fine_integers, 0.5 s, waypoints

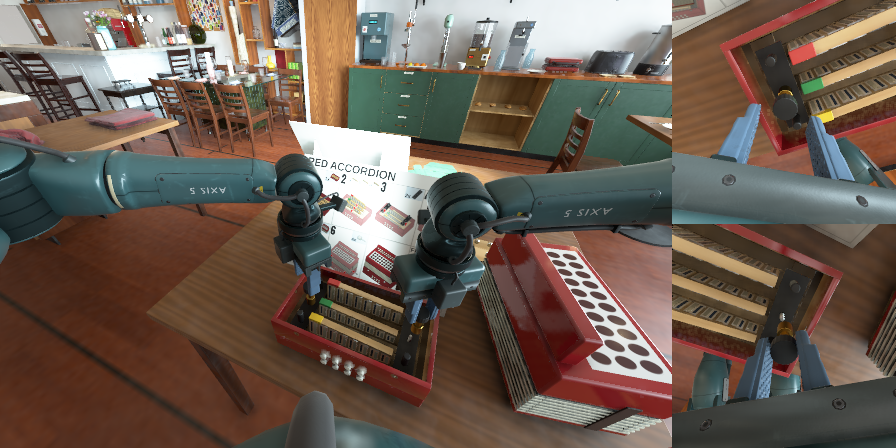R 338 -162 156, 0 -1 -100, 13 -99 1, 24. L 431 27 145, 1 1 -100, -88 -47 -1, 46. Base. Head -4 38. Camera 115 -6 522, 78 -6 -62, -7 -100 0
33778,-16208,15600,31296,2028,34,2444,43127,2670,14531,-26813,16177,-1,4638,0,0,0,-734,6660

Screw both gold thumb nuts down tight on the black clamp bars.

33418,-15780,15331,31325,2019,15,42,43136,2628,14526,-26855,16118,-101,3438,-19,-23,-1,-734,6660
